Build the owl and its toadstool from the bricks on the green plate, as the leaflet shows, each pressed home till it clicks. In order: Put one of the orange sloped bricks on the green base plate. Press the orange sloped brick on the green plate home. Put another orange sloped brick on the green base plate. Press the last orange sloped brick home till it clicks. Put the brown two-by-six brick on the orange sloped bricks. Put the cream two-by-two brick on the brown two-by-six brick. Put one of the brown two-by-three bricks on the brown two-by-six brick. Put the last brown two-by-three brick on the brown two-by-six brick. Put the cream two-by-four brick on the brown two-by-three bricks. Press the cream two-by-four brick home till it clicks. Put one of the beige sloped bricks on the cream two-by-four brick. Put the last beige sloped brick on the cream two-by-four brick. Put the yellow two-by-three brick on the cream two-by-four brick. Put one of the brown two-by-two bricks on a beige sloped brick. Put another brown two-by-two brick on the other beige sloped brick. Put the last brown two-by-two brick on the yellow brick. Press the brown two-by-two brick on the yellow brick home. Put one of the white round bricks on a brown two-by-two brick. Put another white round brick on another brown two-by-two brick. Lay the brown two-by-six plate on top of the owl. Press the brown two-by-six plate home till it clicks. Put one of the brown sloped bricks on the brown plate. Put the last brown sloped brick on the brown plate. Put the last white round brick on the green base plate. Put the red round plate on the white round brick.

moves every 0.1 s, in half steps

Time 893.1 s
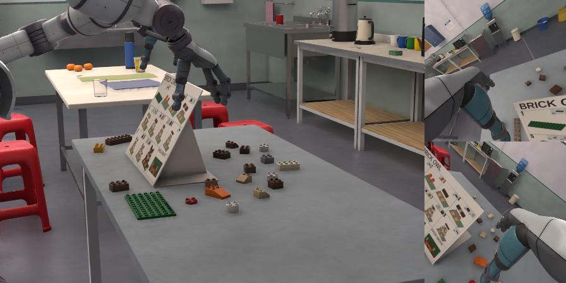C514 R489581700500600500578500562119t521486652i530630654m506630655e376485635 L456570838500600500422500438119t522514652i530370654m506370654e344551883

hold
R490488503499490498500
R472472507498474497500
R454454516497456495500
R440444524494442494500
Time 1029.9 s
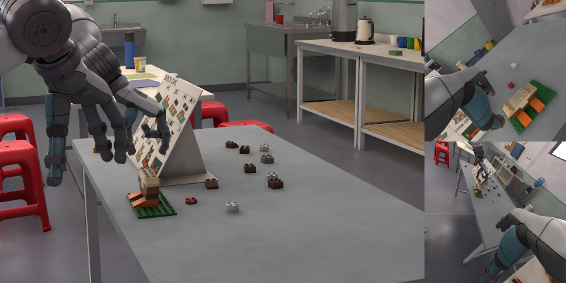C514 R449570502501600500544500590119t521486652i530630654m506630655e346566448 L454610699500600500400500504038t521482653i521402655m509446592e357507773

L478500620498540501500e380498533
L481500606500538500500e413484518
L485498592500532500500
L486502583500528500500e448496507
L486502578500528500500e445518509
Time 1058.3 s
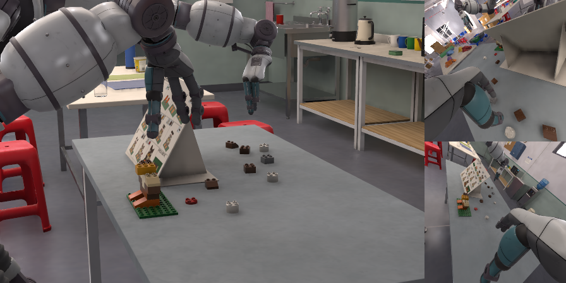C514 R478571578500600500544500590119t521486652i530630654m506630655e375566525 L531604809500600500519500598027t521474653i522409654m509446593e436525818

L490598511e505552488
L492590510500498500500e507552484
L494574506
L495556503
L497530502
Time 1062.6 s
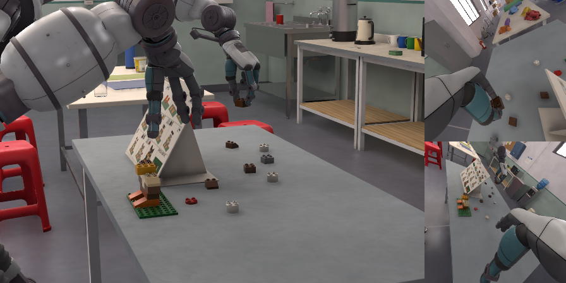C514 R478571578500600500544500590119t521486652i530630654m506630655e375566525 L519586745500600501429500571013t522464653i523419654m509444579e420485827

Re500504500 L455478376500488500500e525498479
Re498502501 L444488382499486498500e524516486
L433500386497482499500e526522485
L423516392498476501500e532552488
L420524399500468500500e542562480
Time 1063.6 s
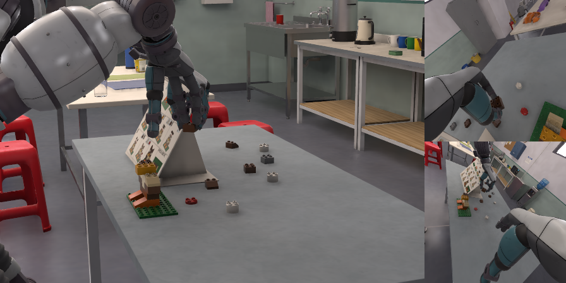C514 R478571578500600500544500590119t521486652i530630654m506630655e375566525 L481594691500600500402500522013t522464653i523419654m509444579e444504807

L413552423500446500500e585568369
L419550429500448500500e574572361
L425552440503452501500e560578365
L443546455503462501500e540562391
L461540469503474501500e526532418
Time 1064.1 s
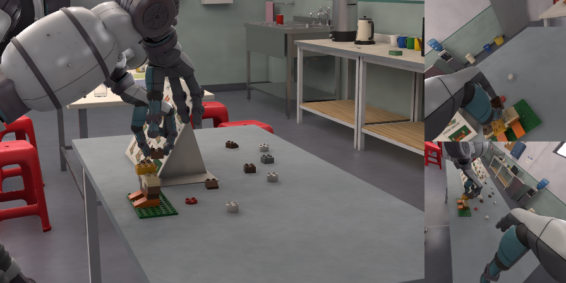C514 R478571578500600500544500590119t521486652i530630654m506630655e375566525 L461607673501600499402501479013t522464653i523419654m509444579e462523776

L481524488e514504452
hold
L501500502501500502500
hold
L500502500
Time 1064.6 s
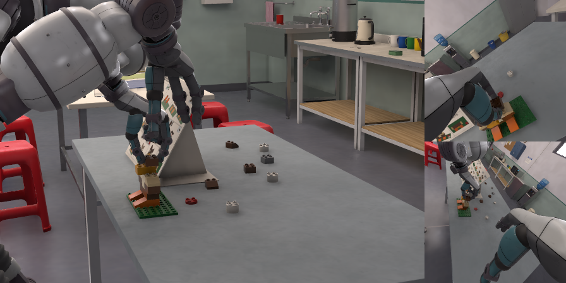C514 R478571578500600500544500590119t521486652i530630654m506630655e375566525 L459610672500600500404500473013t522464653i523419654m509444579e463523770

L499510505501496502500
L499518510
L499524510500496500500
L499526505
L499522503500500500500
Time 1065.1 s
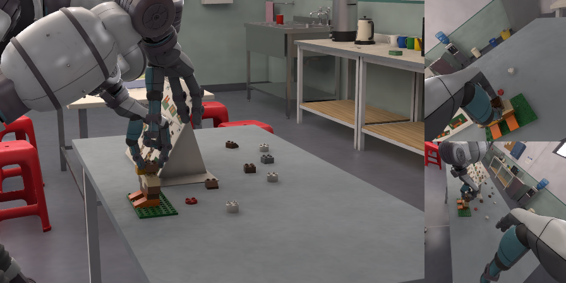C514 R478571578500600500544500590119t521486652i530630654m506630655e375566525 L458614673500600500404500471013t522464653i523419654m509444579e463527770

L499516503
L498508501
L496504498
L500502500e501494495
L505502501
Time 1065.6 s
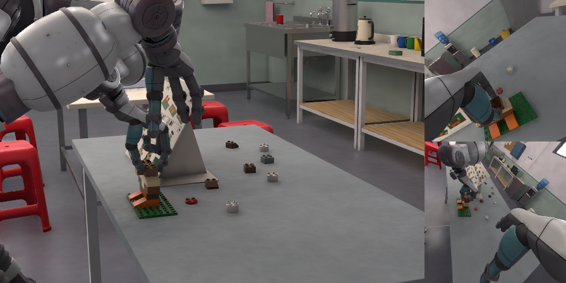C514 R478571578500600500544500590119t521486652i530630654m506630655e375566525 L458616673500600500404500471013t522464653i523419654m509444579e463528770

L503502505
L497502506t503475492i504525492
L498504504t503472491i504527491
L499508498t503472490i505528490
L501514497
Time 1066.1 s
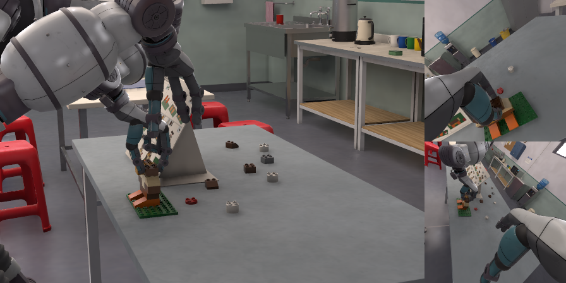C514 R478571578500600500544500590119t521486652i530630654m506630655e375566525 L458617674500600500404500471012t522464653i523419654m509444579e463528771

L501522497
L500528500
L500530500
hold
hold
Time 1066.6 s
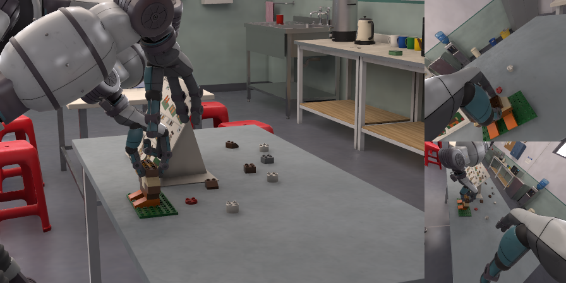C514 R478571578500600500544500590119t521486652i530630654m506630655e375566525 L458619674500600500404500471012t521464652i524419654m509444579e463530770

hold
L500520500
Lt502479494i503521494
L500514500t501493498i501507498
L500510500t500501500i501500500
L502506499i501500500e501496497
L502498499t500501500i500501500
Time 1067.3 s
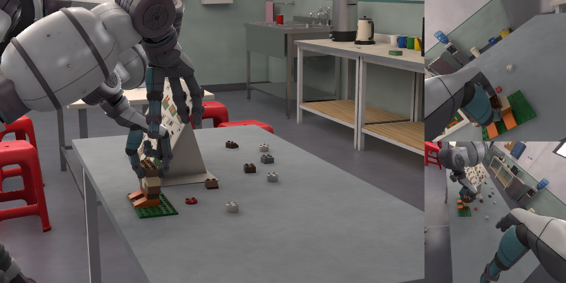C514 R478571578500600500544500590119t521486652i530630654m506630655e375567525 L458620674500600500404500471015t521466652i524416654m509444579e463530770

L500494500i499500500
L498496501t500502500i499498500
Lt500503500i499497500
hold
Lt501503500m500501505
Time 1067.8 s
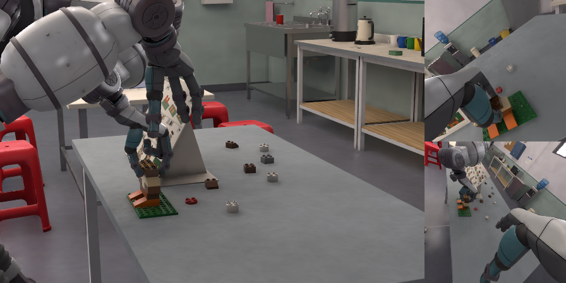C514 R478571578500600500544500590119t521486652i530630654m506630655e375566525 L458619674500600500404500471020t521469652i522413654m509444579e463529770

L500498500t501503501i500499500m500500507
L500492500m500500507
L503482501500502500500t500503501i500497500m499500507
L514468504500510500500t500503500i499497500m499501506
L529454511500520500500m500501505e491442540
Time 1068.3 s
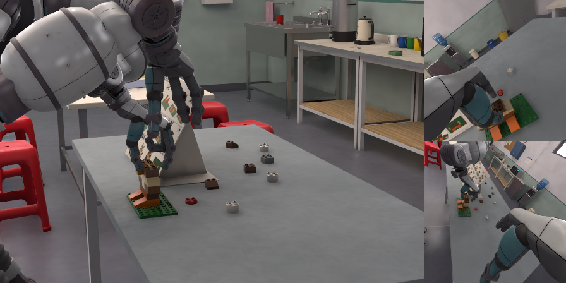C514 R478571578500600500544500590119t521486652i530630654m506630655e375566525 L459615674500600500403500474025t521473653i522411654m508445590e463526772

L552448521501538502500t500502500m500500502e479420570
L572450527499554503500m500500502e462412597
L583458535498564501500e448420612
L589462541498568501500e440428607
L588470543498572501500e438438599
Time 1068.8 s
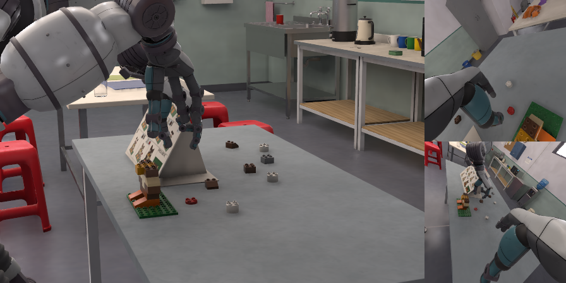C514 R478571578500600500544500590119t521486652i530630654m506630655e375566525 L477603682499600502402499522027t521475653i522410655m508446593e453505794

L586474544497572502500e441438581
L576482543496568500500e453436553
L568486544496562500500
L553492539497552502500
L542494531498540501500
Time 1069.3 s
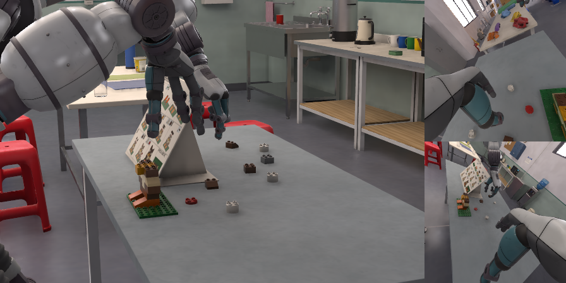C514 R478571579500600500544500590119t521486652i530630654m506630655e375566525 L497598693499600501434499575027t521475653i522410655m508446593e442486804

L531498526498534501500
L526500524498528501500
L525500523499526498500
L520504523500526500500
L521504532500532500500e487620573
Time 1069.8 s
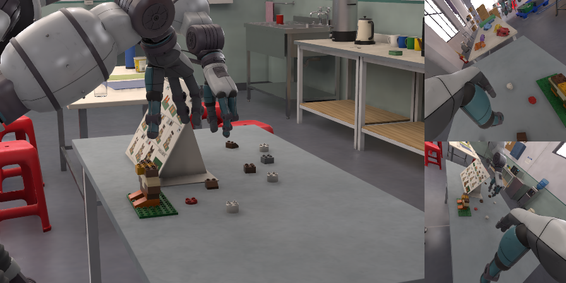C514 R478571578500600500544500590119t521486652i530630654m506630655e375566525 L503598699499600501455499589027t521475653i522410655m508446593e441485804

L524506537500538500500e486630566
L526510545500546500500e488620547
L528506548500554500500e495602524
L529510553499560503500e501600509
L531514561499568503500e513588490
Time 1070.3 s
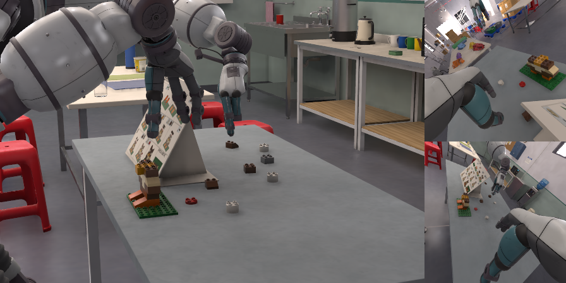C514 R478571578500600500544500590119t521486652i530630654m506630655e375566525 L510600712499600500501500600027t521475653i522410655m508446593e439515816

L534514570500576500500e525562471
L533518571501580502500e534542455
L532522570503580501500e541530443
L531532568503580501500e543524435
L528544567504578500500e545522430
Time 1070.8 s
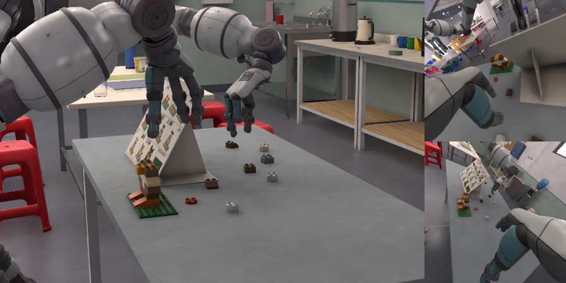C514 R478571578500600500544500590119t521486652i530630654m506630655e375566525 L518606731500600498567502574027t521475653i522410655m508446593e446527805

L528554567504576500500e543516426
L525566566505574501500e542512425
L521576560507566500500e536520430
L523574551506558499500e527526440
L517564541505546497500e521526453
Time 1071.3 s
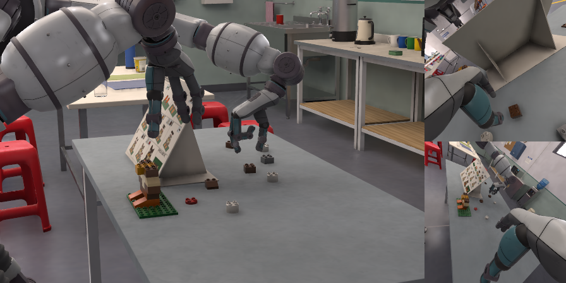C514 R478571578500600500544500590119t521486652i530630654m506630655e375566525 L524624747499600498597502524027t521475653i522410655m508446593e455534789

L510556529506534499500e513524462
L507528517505520497500
hold
hold
hold
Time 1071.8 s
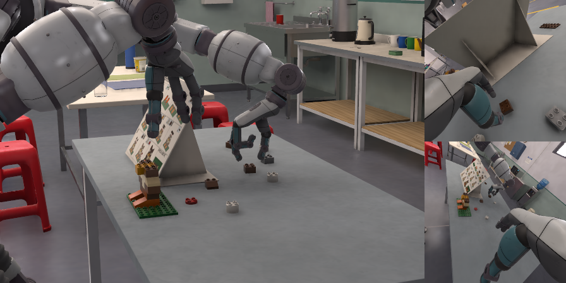C514 R478571578500600500544500590119t521486652i530630654m506630655e375566525 L525629750499600500599501512027t521475653i522410655m508446593e457537784

L501516509
L503530517502500499500t500498500i500501500
L501534518t500499500
L502524515502500499500t501491499i501508499m500500499
L501518509t500499500i500501500m500500501
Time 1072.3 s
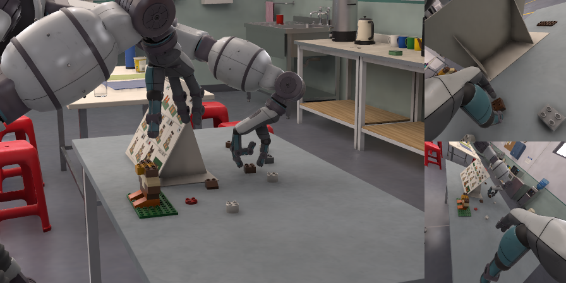C514 R478571578500600500544500590119t521486652i530630654m506630655e375566525 L525636753500600501599500512020t522470653i522414654m508446592e456540783

L499514503t500497500i500502500
L499510498t499498501i500503501m500500501
Lt500497500
L500502500t500496500i501505500
hold
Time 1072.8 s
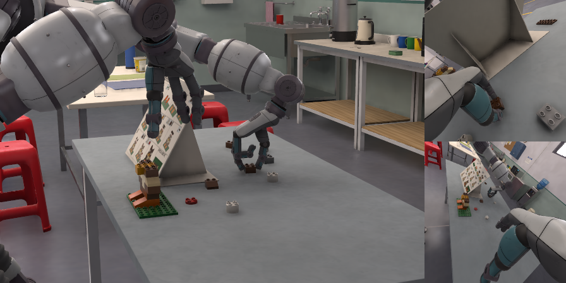C514 R478571578500600500544500590119t521486652i530630654m506630655e375566525 L525638753500600501599500512016t522467653i523417655m509446593e456542783

Lt501487497i502513497m500500497
L500498500t502477493i503523493m500501496
L500486500t503471491i505528490m500501496
L501472497500498500500t502474492i504526491m500500496e501476509
L496454489500490500500t503476492m500500496
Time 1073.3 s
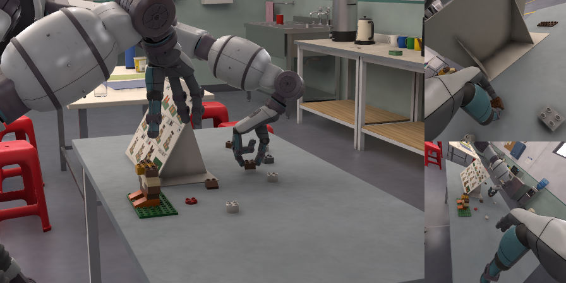C514 R478571578500600500544500590119t521486652i530630654m506630655e375566525 L525634753500600501599500514011t521464653i523419655m509446588e456540784

L489444474500480500500t503478493i503523492m500500496
L480438449500462500500t503479494i504521493m500500496
L469440428500446500500t502480495i503520494m500500496e480470549
L462444416497436499500t503481495m500500496e473472557
L456452410497432499500t503482495i502519495m500499497e468478560
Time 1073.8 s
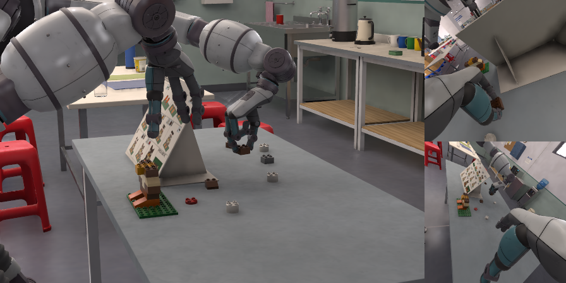C514 R478571578500600500544500590119t521486652i530630654m506630655e375566525 L519620739501600502587498549012t521465653i523419654m509446582e452531795

L451458406497432499500t503482495i503518495m500499498e467482561
L443464403496434500500t502483495i502517495m500498498e467482559
L433470402496438500500t502485496i502516496e465480555
L425472405496442500500t502486496i502515496e467474550
L411480408495448499500i502514496e468472544
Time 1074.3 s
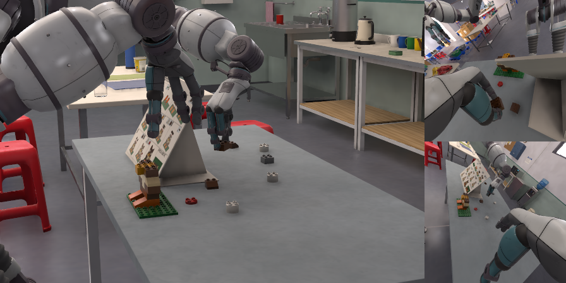C514 R478571578500600500544500590119t521486652i530630654m506630655e375567525 L504610713500600503546497589013t521465653i523419655m509444579e444524808

L404486415496450498500t502487497e471466538
L398484421497452499500e476452530
L395490427496454500500t502485496i502515496e485440518
L405494440496458500500e493434504
L421494452497464499500e501428490
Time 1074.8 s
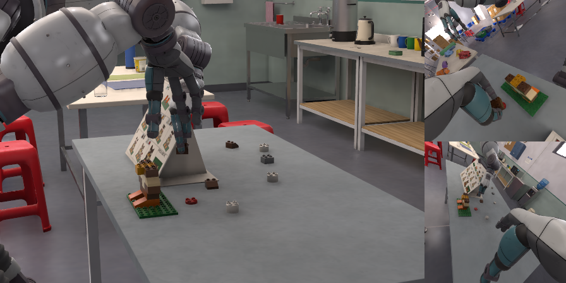C514 R478571578500600500544500590119t521486652i530630654m506630655e375566525 L476607692500600502502498600013t522465653i523419655m509444579e440510813

L431496457497468499500e511420471
L434500462497472499500e511434471
L436500466498476501500e505492492
L442504469498478501500e498558517
L454514476498478501500e495594526
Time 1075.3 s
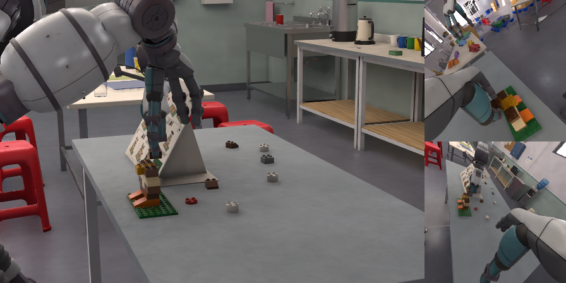C514 R478571578500600500544500590119t521486652i530630654m506630655e375566525 L459608683500600502478498598013t522465653i523419655m509444579e442503810

L468512484499482498500e494576517
L483508491e496540509
Le499514503
hold
hold
